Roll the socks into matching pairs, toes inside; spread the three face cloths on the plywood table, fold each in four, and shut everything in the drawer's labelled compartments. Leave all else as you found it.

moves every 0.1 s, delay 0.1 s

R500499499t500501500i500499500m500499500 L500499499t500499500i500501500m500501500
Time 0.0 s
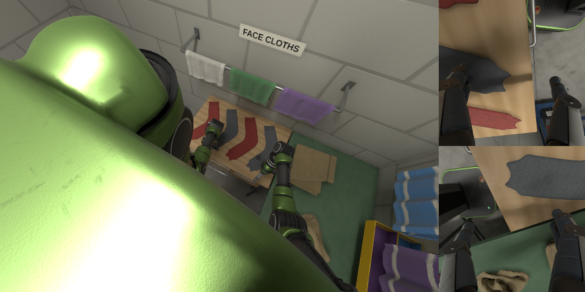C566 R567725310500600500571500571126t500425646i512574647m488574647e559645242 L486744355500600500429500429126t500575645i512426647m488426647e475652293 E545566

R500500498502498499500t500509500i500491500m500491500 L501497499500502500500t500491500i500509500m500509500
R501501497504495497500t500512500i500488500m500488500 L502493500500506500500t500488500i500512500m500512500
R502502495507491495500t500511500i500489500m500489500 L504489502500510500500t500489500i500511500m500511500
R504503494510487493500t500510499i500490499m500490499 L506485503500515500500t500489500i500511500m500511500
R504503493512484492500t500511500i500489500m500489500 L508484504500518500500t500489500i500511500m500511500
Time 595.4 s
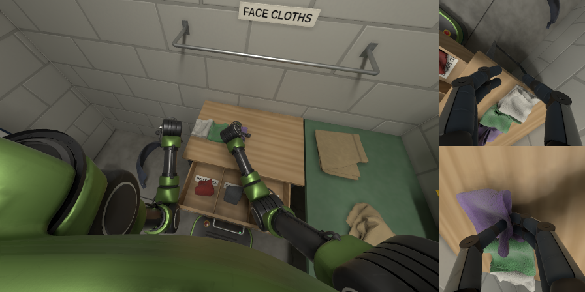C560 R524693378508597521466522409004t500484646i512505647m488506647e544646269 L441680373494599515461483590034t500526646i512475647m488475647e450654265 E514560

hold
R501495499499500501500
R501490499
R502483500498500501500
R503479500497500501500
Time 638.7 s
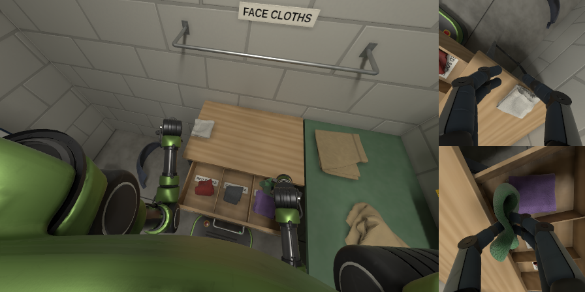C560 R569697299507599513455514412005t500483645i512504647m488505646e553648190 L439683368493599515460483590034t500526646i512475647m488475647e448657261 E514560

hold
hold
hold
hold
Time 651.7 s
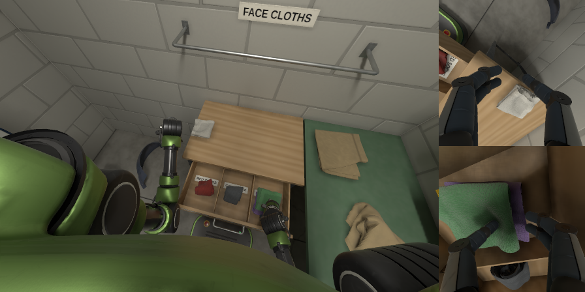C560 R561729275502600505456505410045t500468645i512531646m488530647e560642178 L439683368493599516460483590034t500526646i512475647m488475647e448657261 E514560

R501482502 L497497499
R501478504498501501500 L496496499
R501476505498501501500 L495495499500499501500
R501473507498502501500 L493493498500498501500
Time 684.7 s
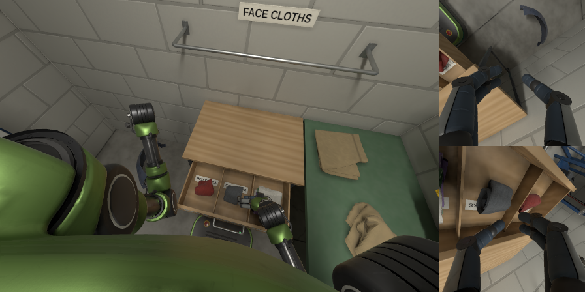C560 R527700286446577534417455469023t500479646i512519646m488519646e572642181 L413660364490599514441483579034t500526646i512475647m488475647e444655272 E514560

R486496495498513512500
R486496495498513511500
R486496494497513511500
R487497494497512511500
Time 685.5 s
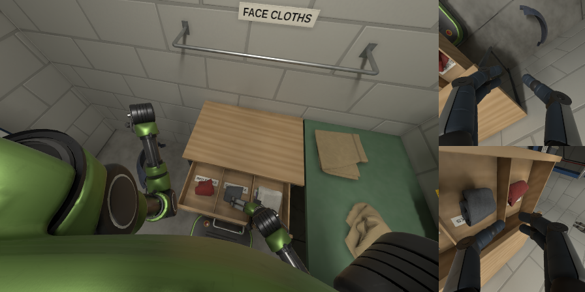C560 R518698284440564547426433496023t500479646i512519646m488519646e582640183 L413660364490599514441483579034t500526646i512475647m488475647e444655272 E514560

R490498492495512509500
R490498491495512508500
R491499491495511508500
R491499491495511508500
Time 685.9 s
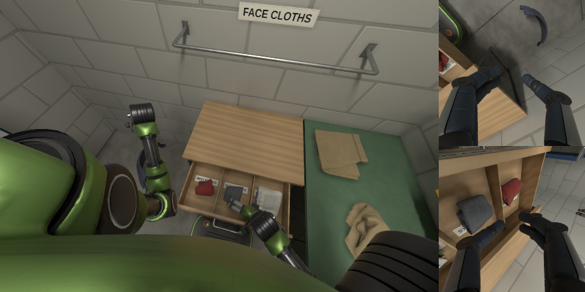C560 R515698281440561553433426510023t500479646i512519646m488519646e587640185 L413660364490599514441483579034t500526646i512475647m488475647e444655272 E514560

R492499491495511508500
R493500490495512507500
R494500490495512507500
R494501490494512507500
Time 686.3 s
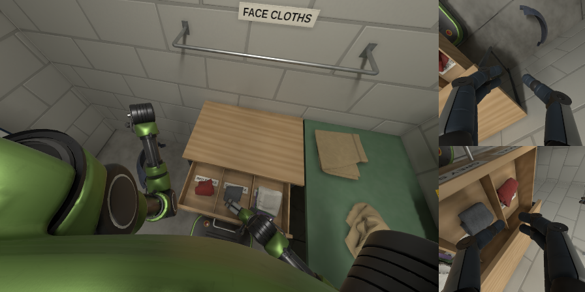C560 R512697279442558557443421523023t500479646i512519646m488519646e592639189 L413660364490599514441483579034t500526646i512475647m488475647e444655272 E514560

R495501490494511506500
R495502490494511506500
R496502489494512506500
R496502489494512505500
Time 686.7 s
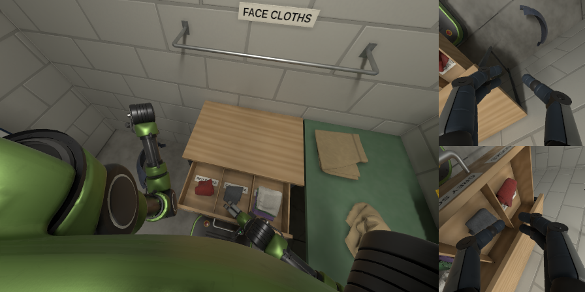C560 R510698276446558561452419535023t500479646i512519646m488519646e597639193 L413660364490599514441483579034t500526646i512475647m488475647e444655272 E514560

R497503489494512505500
R497503489493512504500
R497504489493512504500
R497504489493512504500
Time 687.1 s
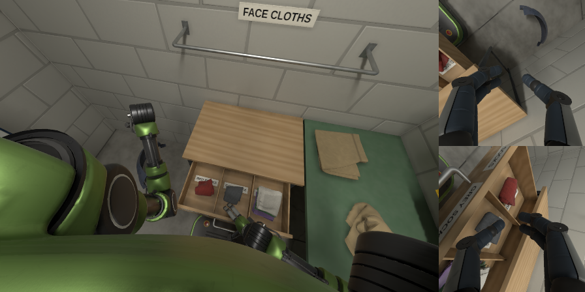C560 R510699272452560564463420547023t500479646i512519646m488519646e601639198 L413660364490599514441483579034t500526646i512475647m488475647e444655272 E514560

R498505488494512503500
R499505488493512503500
R499505488493513503500
R499506488493513502500
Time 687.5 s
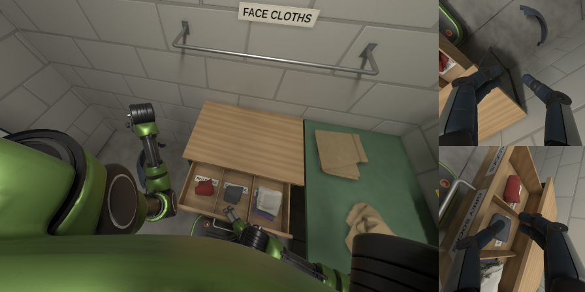C560 R509700269459563566474423558023t500479646i512519646m488519646e604639204 L413660364490599514441483579034t500526646i512475647m488475647e444655272 E514560

R499506488493513502500
R499507488493513502500
R500507488493514501500
R500507488494514501500
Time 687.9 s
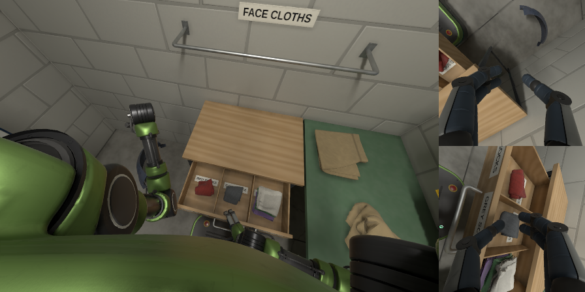C560 R509702266466567566484427566023t500479646i512519646m488519646e604640210 L413660364490599514441483579034t500526646i512475647m488475647e444655272 E514560

R500507488494515500500
R500508488493515500500
R500508488493515500500
R501508487493516500500
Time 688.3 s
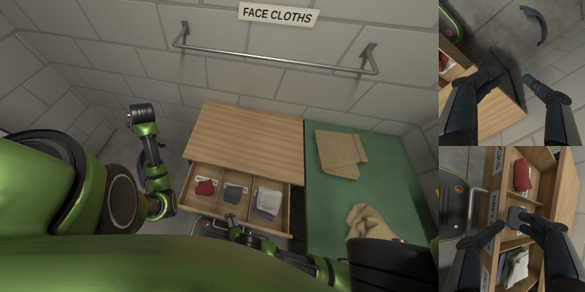C560 R509705262478572566498432574023t500479646i512519646m488519646e604642215 L413660364490599514441483579034t500526646i512475647m488475647e444655272 E514560

R501508487493516500500
R501508488493517500500
R500508489494517499500
R500506492496512499500
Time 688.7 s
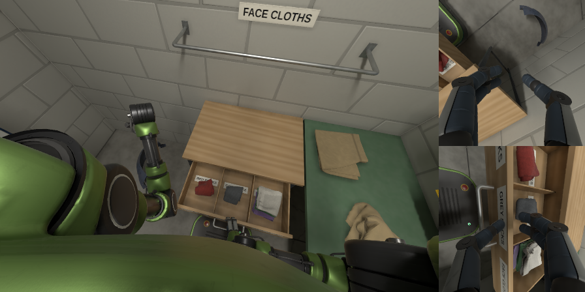C560 R510708258490577563512439578023t500479646i512519646m488519646e601644219 L413660364490599514441483579034t500526646i512475647m488475647e444655272 E514560

R500503495
R500500497499502500500
hold
hold
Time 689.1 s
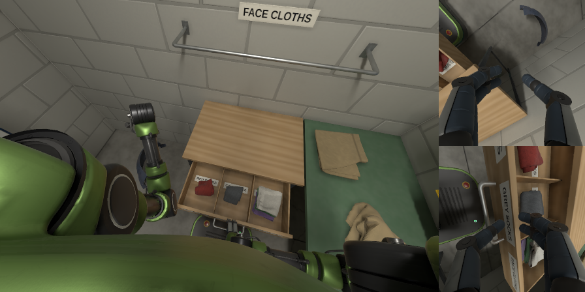C560 R510710256497580560520441578023t500479646i512519646m488519646e600645221 L413660364490599514441483579034t500526646i512475647m488475647e444655272 E514560

R500500499
R503499501500499499500
R509496504500498498500
R517493508499496497500
R525491512499494495500
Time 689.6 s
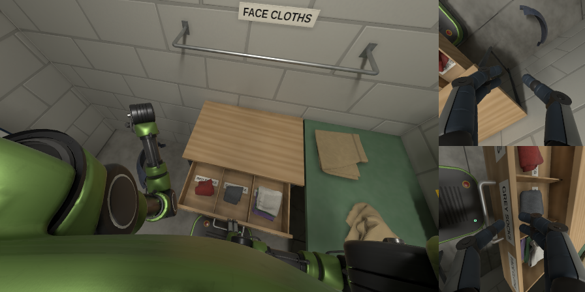C560 R511709256497580560519441579023t500479646i512519646m488519646e600645220 L413660364490599514441483579034t500526646i512475647m488475647e444655272 E514560

R530490515499493494500
R532490517499492493500
R531491517499492493500
R530493517499492493500
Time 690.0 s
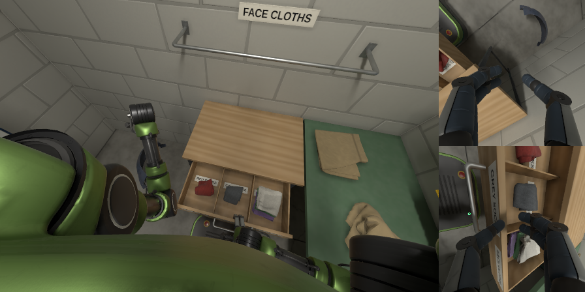C560 R520706261498581559509442581023t500479646i512519646m488519646e601642208 L413660364490599514441483579034t500526646i512475647m488475647e444655272 E514560

R530496517499493494500
R530498518
R531500519
R532501520500500499500
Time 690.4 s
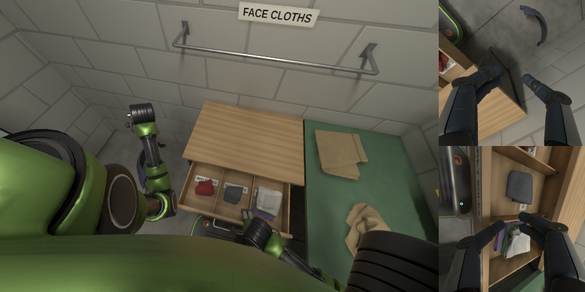C560 R530705267498582557499443582023t500479646i512519646m488519646e595640193 L413660364490599514441483579034t500526646i512475647m488475647e444655272 E514560

R533502520500501499500
R533503521
R531504520500502499500
R529505519
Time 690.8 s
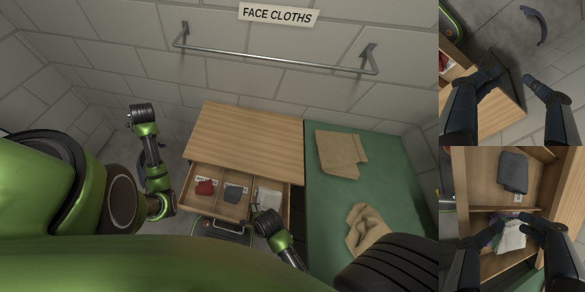C560 R541705274499582557499443582023t500479646i512519646m488519646e578640180 L413660364490598514441483579034t500526646i512475647m488475647e444655272 E514560

R524506517499502500500
R520506514
R513508510
R508510506
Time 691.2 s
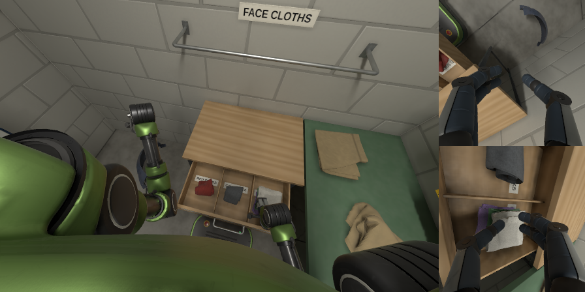C560 R549707280500583556500444583023t500479646i512519646m488519646e562642179 L413660364490599514441483579034t500526646i512475647m488475647e444655272 E514560

R504513504
R502515503
R501516502
R500515502
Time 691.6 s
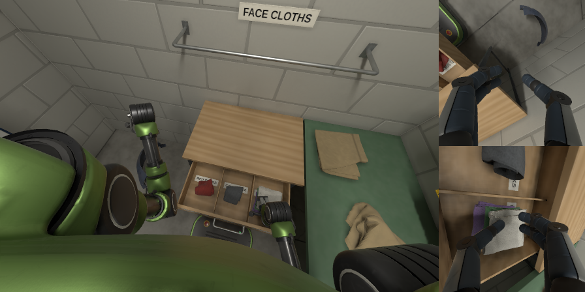C560 R552711282500583556500444583023t500479646i512519646m488519646e559644181 L413660364490599514441483579034t500526646i512475647m488475647e444655272 E514560

R500514503
R501513503
R501512503
R501510503
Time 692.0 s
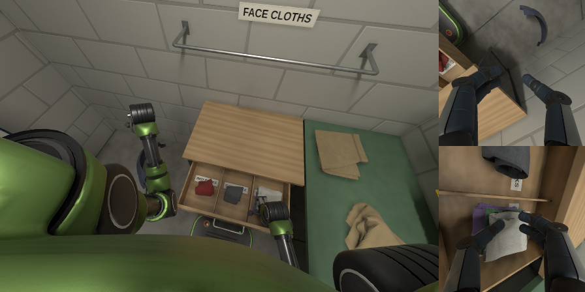C560 R552716283500583556500444583023t500479646i512519646m488519646e558645182 L413660364490599514441483579034t500526646i512475647m488475647e444655272 E514560

R500508503
R500506503
R500504502
hold
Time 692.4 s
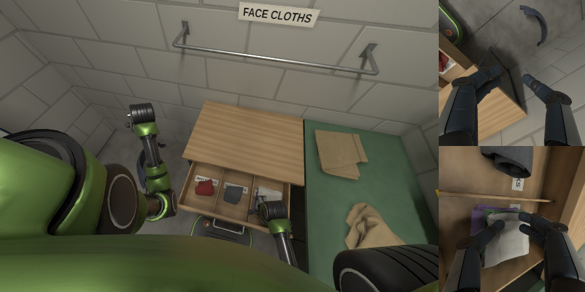C560 R552720285500583556500444583023t500479646i512519646m488519646e558646184 L413660364490599514441483579034t500526646i512475647m488475647e444655272 E514560

hold
hold
R500498499
R500495499
R500491498
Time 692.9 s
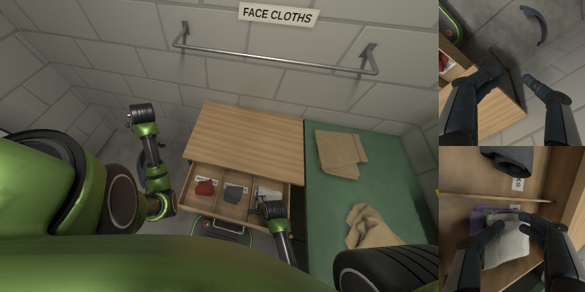C560 R552720285500583556500444583023t500479646i512519646m488519646e558646185 L413660364490599514441483579034t500526646i512475647m488475647e444655272 E514560

R500487498500500499500
R500484497
R499482496
R497480494
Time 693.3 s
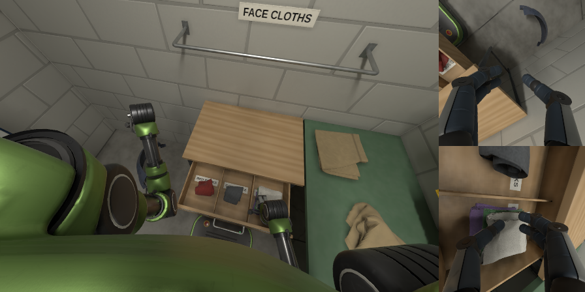C560 R552716285500583556500444583023t500479646i512519646m488519646e559645184 L413660364490599514441483579034t500526646i512475647m488475647e444655272 E514560

R494478491
R491480489
R489483486
R484487484
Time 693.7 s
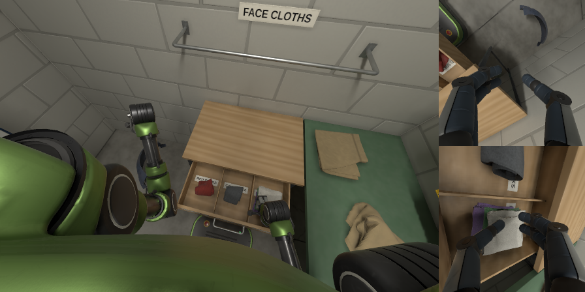C560 R550710282501583556500444583023t500479646i512519646m488519646e561644181 L413660364490599514441483579034t500526646i512475647m488475647e444655272 E514560

R480490481501499500500
R475492479
R471494477501498501500
R468495476501498501500
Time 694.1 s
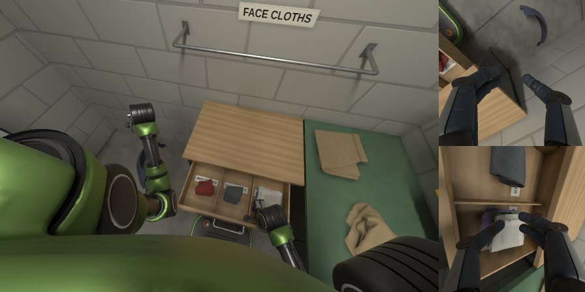C560 R544706277501583556499444583023t500479646i512519646m488519646e573641179 L413660364490599514441483579034t500526646i512475647m488475647e444655272 E514560

R467496476
R468497478501499501500
R469499480501500502500
R471500481501503503500
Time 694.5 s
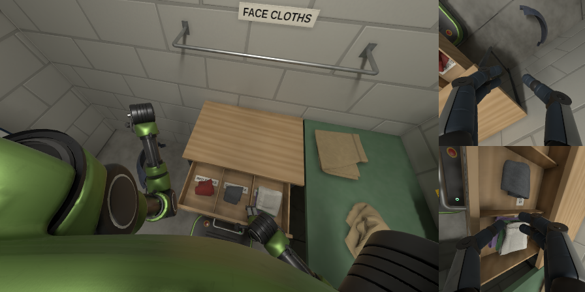C560 R535704270500582557498443582023t500479646i512519646m488519646e592640189 L413660364490598514441483579034t500526646i512475647m488475647e444655272 E514560

R472502482501505504500
R473504482501506505500
R474506483501506506500
R474507483501506506500
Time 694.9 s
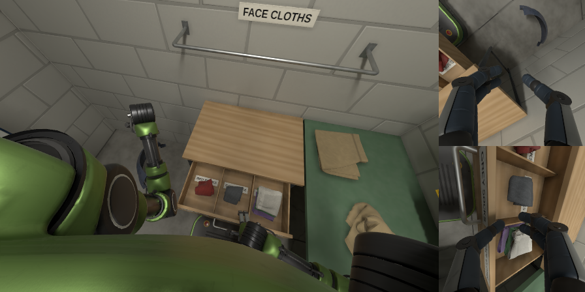C560 R524705263499581559504441581023t500479646i512519646m488519646e600641204 L413660364490599514441483579034t500526646i512475647m488475647e444655272 E514560

R474508484501506506500
R476509485500506505500
R479510487500506505500
R483509490500504504500
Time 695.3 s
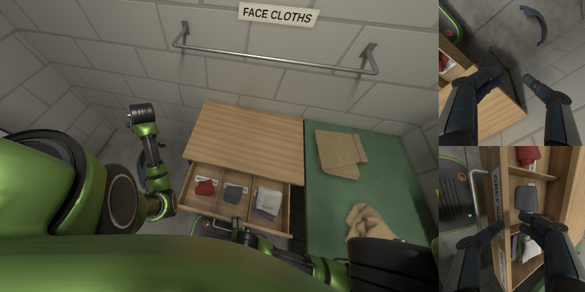C560 R516707259498580560513441580023t500479646i512519646m488519646e601644216 L413660364490599514441483579034t500526646i512475647m488475647e444655272 E514560

R487507492501503503500
hold
R496501497500501501500
hold
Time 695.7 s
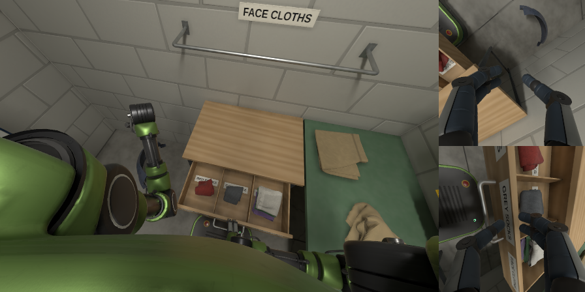C560 R511710256498580560519441578023t500479646i512519646m488519646e599645221 L413660364490599514441483579034t500526646i512475647m488475647e444655272 E514560

R500500499
hold
hold
R500501499
R500503497
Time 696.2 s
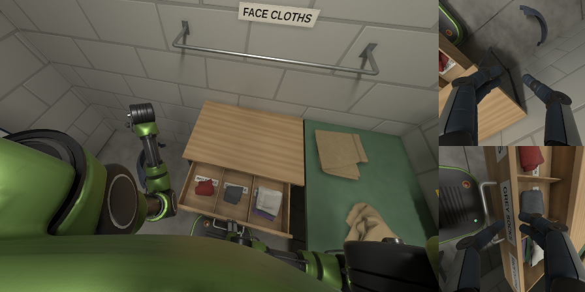C560 R510710256498580560520441579023t500479646i512519646m488519646e599645221 L413660364490599514441483579034t500526646i512475647m488475647e444655272 E514560

R499505496500501499500
R499506496
R498506496
R498506496
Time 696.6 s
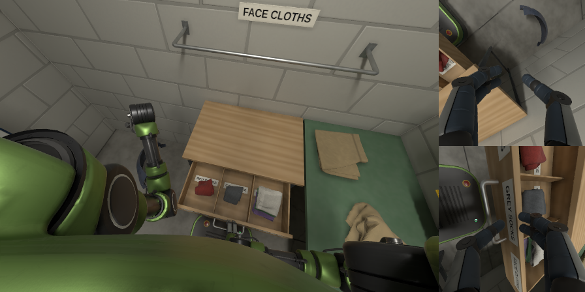C560 R510712255499580560520441578023t500479646i512519646m488519646e599646222 L413660364490599514441483579034t500526646i512475647m488475647e444655272 E514560

R498506495499501499500
R499506496
R499506496
R499506496
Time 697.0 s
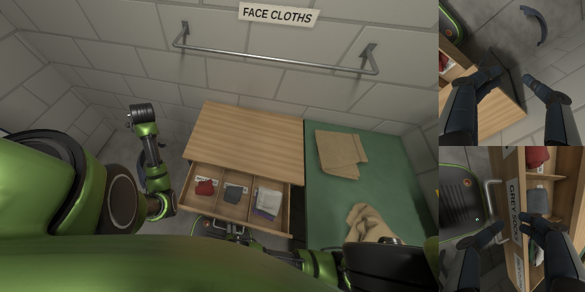C560 R510714254500580560520442579023t500479646i512519646m488519646e598646223 L413660364490599514441483579034t500526646i512475647m488475647e444655272 E514560

R499506496499500499500
R499507496
R499507496499501499500
R499507496
